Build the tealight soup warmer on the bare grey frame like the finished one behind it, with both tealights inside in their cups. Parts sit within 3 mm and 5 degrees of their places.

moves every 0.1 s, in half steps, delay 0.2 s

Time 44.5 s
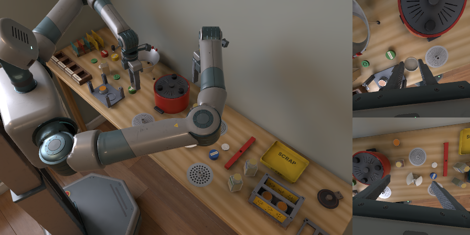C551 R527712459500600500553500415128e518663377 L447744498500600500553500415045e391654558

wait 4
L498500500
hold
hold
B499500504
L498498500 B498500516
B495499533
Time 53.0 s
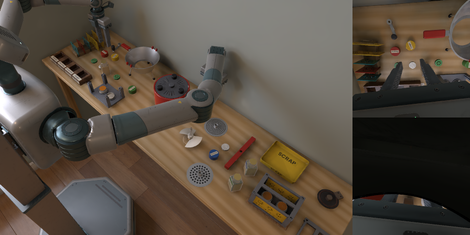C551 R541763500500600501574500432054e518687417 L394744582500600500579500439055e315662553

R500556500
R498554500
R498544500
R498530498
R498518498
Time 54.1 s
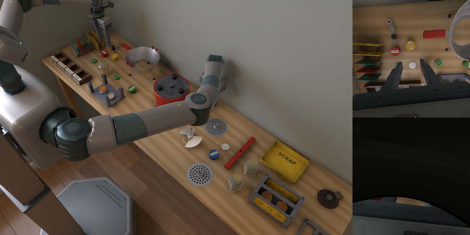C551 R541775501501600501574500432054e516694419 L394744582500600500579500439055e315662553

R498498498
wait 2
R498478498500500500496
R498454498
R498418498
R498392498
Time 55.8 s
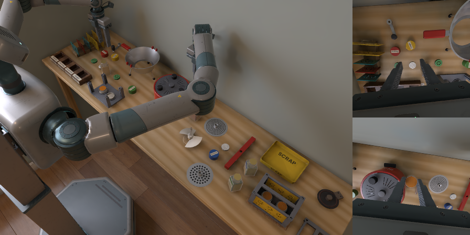C551 R519735502502600501574499432036e518673416 L394744582500600500579500439055e315662553

R355498506
R355498506
R358498504
R358498504
R358500504
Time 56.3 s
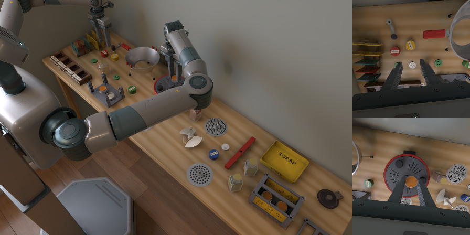C551 R490735504502600501574499432036e515672423 L394744582500600500579500439055e315662553

R357500506
R358502504
R360504504
R360508504
R360512504
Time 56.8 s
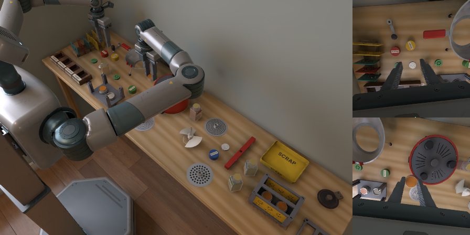C551 R460735505502600501574499432036e507672436 L394744582500600500579500439055e315662553

R360518504e438506573
R362524505e432508574
R362528505
R366532503500500502500
R380542503
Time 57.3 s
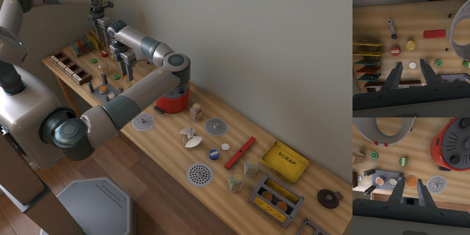C551 R431739507501600500574499432036e493672452 L394744582500600500579500439055e315662553

R400552503
R433554500
R462546498
R484528498
hold
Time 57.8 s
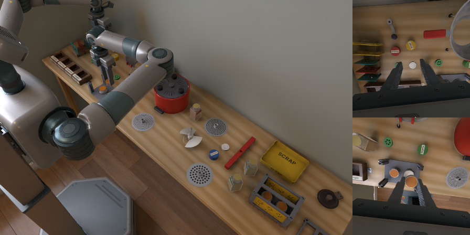C551 R410749508501600500574499432036e481679463 L394744582500600500579500439055e315662553

hold
hold
hold
hold
hold
R503500496
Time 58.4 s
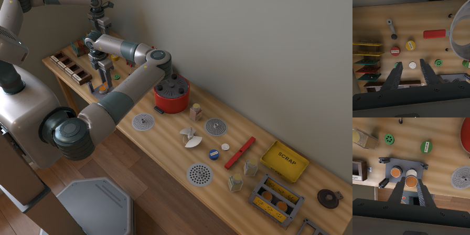C551 R409751508501600500574500432036e480680463 L394744582500600500579500439055e315662553

hold
hold
R501498496
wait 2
R501518496502500500500
R500542498
R501566496
R500574498
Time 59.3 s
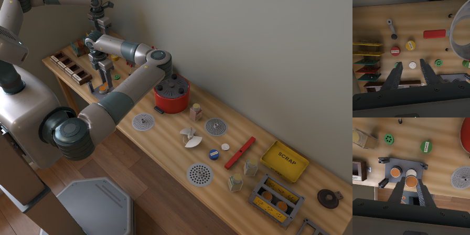C551 R409753508501600501574500432036e481682463 L394744582500600500579500439055e315662553

R500566498
R500552498
R501534496
R501524496
R500518498
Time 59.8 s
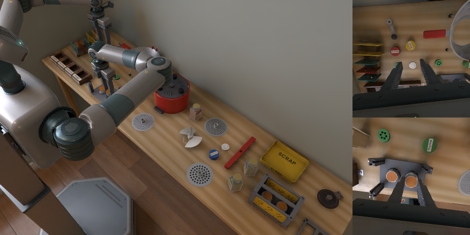C551 R409766508500600501574500432036e480690462 L394744582500600500579500439055e315662553

R500516498
hold
hold
R501500496
hold
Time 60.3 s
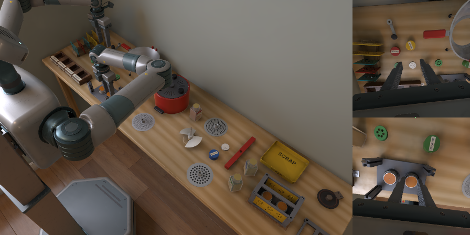C551 R409770508500600501574500432036e480692462 L394744582500600500579500439055e315662553

hold
R500498498500500500510
hold
hold
hold
hold
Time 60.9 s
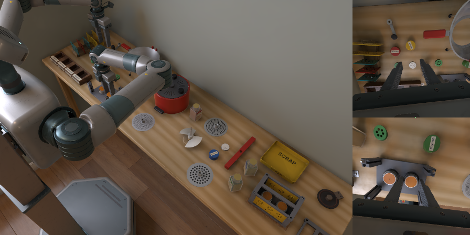C551 R409770508500600501574500432046e480692462 L394744582500600500579500439055e315662553

hold
R501480496 L495498503500508500468
R501458496 L492498513500516500500
R500422498 L486498524500528500500
R503396496 L481498533500538500500
R521384493 L478500539500546500500
R547390485 L475500541500548500500
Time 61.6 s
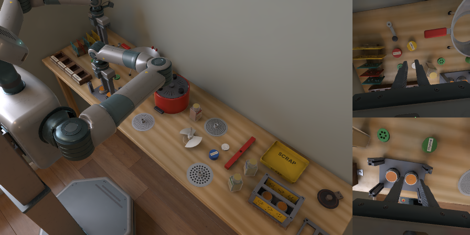C551 R409760508500600501574500432046e481686462 L392744586500600500570500429023e314663553

R578412478 L477500541500548500500
R604436472 L477500541502548500500e506510503
R618454468 L477500541502548500500e504506501
R625464465 L477500541502550500500
R627468465 L477498541500550500500
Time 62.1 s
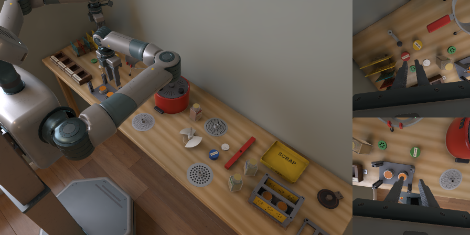C551 R425743504500600501574501432046e493675453 L387745595500600500542500409023e314665553

R627472467 L475498541500550500500
R627474467 L475500541500548500500
R625478467498500500500 L475500543502548500500
R616480468e551492423 L475500543502548500500
R604482472e541490432 L477500541502548500500
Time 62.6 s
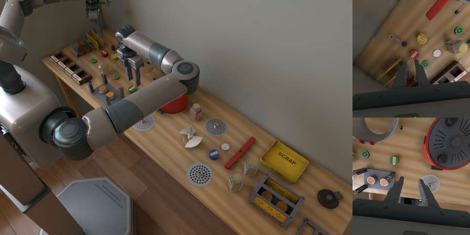C551 R451737498500600501574501432046e508673434 L382745604500600499508499400023e314667554

R578486478 L477500541502550500500
R555490482 L477500541502550500500
R530494489 L475500543500550500500
L475502543500548500500
R505498497 L475504541500548500500e532512503
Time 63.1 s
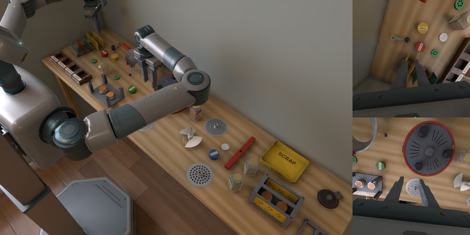C551 R467735494500600500574500432046e515671423 L378745614500600500472500404023e316670554

L475506541502548500500e532512503
L478510539502548500500e538516504
L478514537502548500500e536520502
L481520531502546500500
L486524524502542500500
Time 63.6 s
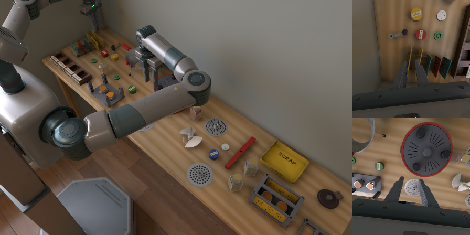C551 R467735494500600500574500432046e515671423 L373748623500600499441499419023e321672555

L492522513502532500500
L495518505502522500500
L498508500500514500500
L498502498
L499498496500502500500
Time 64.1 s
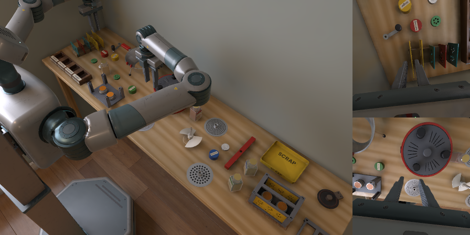C551 R467735494500600500574500432046e515671423 L371752626500600500425500434023e324676555

hold
hold
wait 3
L501496494
hold
hold
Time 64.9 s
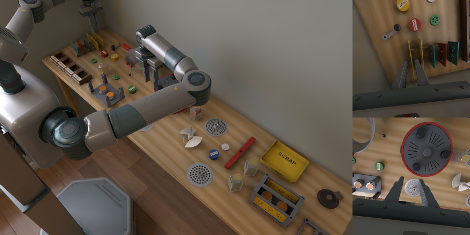C551 R467735494500600500574500432046e515671423 L371753626500600500424500435023e324676555

hold
L499516496
L497536495
L495552495
L496552497
L499540496
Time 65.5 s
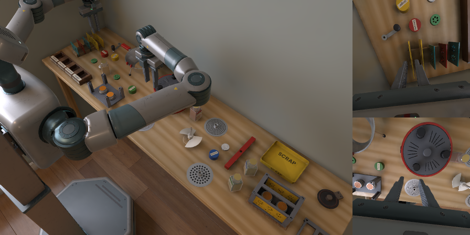C551 R467735494500600500574500432046e515671423 L370756626500600499424499435023e324679555

L501528496
hold
hold
hold
L499498496502500500478
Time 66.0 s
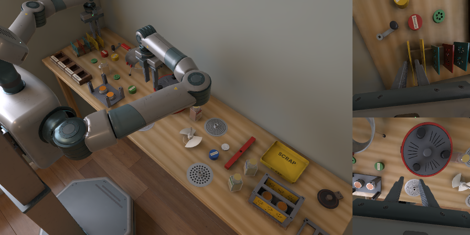C551 R467735494500600500574500432046e515671423 L370764626500600500424500435023e325682555

hold
hold
hold
hold
hold
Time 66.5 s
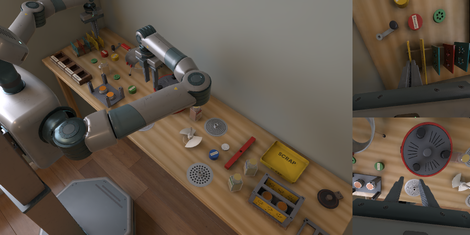C551 R467735494500600500574500432046e515671423 L370764626500600500424500435002e324682555

L501476496
L501452496
L501414496e506456499
L501386492e504444499
L504368476e488432496
L509372455e473434494
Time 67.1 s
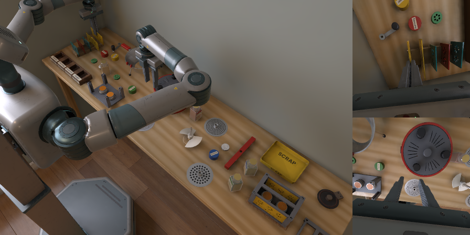C551 R467735494500600500574500432046e515671423 L370753626500600500424500435002e323676555

L515402419498498500500e445444489
L520438388498496500500e431462489
L525470364e429476489
L529488355498496500500e437484488
L529496351e451490490
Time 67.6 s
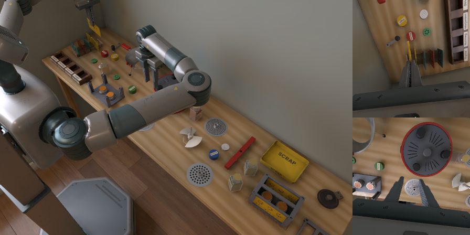C551 R467735494500600500574500432046e515671423 L373735611500600501425501434002e309665553

L529498351496496499500e459490490
L529498351
L529498351498496500500
L531498351498496500500
L531498351498496500500
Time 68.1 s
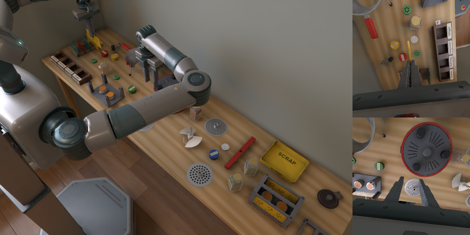C551 R467735494500600500574500432046e515671423 L379735581500600501427501432002e299662550

L529498351496496499500e508492501
L529500351498496500500e518488503
L529500351498496500500e530486505
L529500351498496500500e544482505
L531498351e554480506
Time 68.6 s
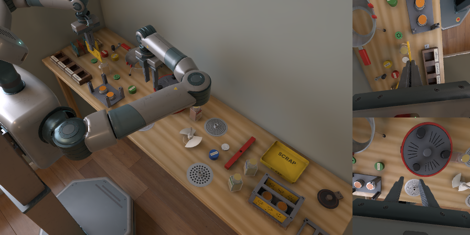C551 R467735494500600500574500432046e515671423 L385734551500600501429501430002e300660550

L531498351496496499500e562480508
L531500351e576482508
L529502353498496500500e588480506
L528512363498496500500e594484505
L525522378
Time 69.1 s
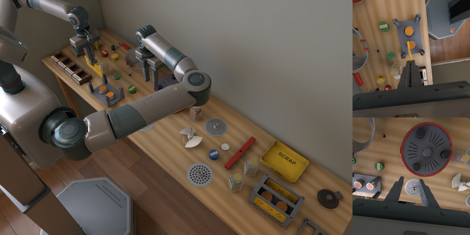C551 R467735494500600500574500432046e515671423 L391735522500600501431501428002e313655551

L518530410
L511534443498498500500
L504524472
L500514488
hold
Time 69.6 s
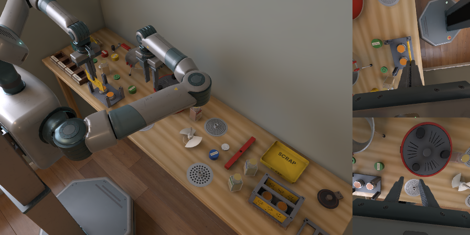C551 R468735494500600500574500432046e515671423 L395740505500600500432500426002e327655552

R498498498
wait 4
L500498500
hold
L500500500
hold
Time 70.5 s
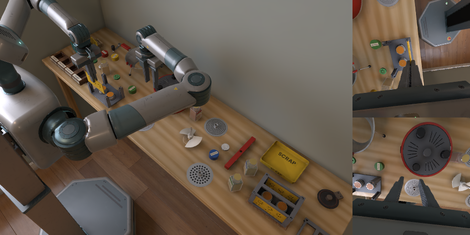C551 R467735494500600500574500432046e515671423 L395741504500600500432500426002e327656552

hold
hold
L496512497
L496524497
L496532497
L498530498
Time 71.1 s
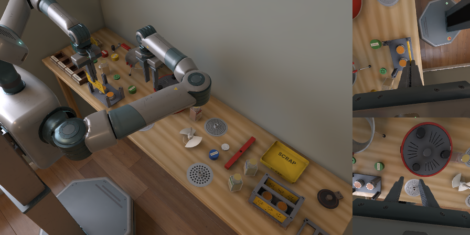C551 R467735494500600500574500432046e515671423 L395742505500600500432500426002e327657552

L498528498
L498530498
L498544498
L498560498e511538506
L500566498
